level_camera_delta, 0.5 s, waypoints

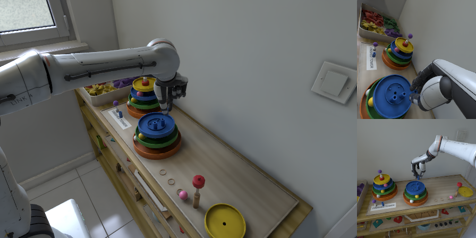R -40 466 677, 1 100 1, 14 -1 99, 5, tips 23 52 176, 34 77 178, 9 79 178, -15 60 79, -31 59 72. Base. Camera 663, 1 61 79, 100 -2 0

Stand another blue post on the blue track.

R430528507500498501495t500517494i498493497m499490496r500500500l501500500 B500500500
